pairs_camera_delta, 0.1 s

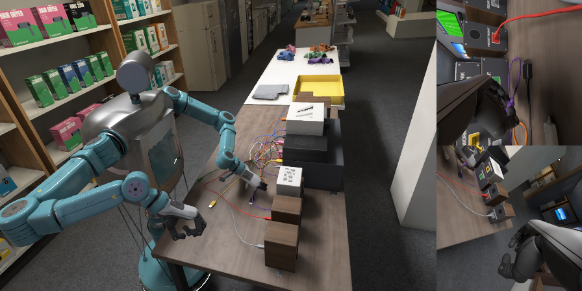R -82 269 733, 15 95 26, 98 -17 5, 9, tips 17 30 106, 18 64 108, 7 44 75. L 201 189 1180, 58 40 71, -62 -35 70, 1, tips 18 -34 106, 18 -57 108, 7 -44 71. Base. Camera 830, -12 -84 -52

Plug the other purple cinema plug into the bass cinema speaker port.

R: position x=+0 y=+0 z=+0 thumb thumb_x=+0 thumb_y=+0 thumb_z=+0 index index_x=-1 index_y=+0 index_z=+0 middle middle_x=+0 middle_y=+0 middle_z=+0 | L: position x=-4 y=-4 z=-10 rotation rx=+1.1 ry=+7.6 rz=+4.7 grip=-1 thumb thumb_x=+2 thumb_y=-13 thumb_z=-7 index index_x=+3 index_y=+13 index_z=-8 middle middle_x=+0 middle_y=+0 middle_z=-3 | base forward=+0 left=+0 turn_left=+0.0
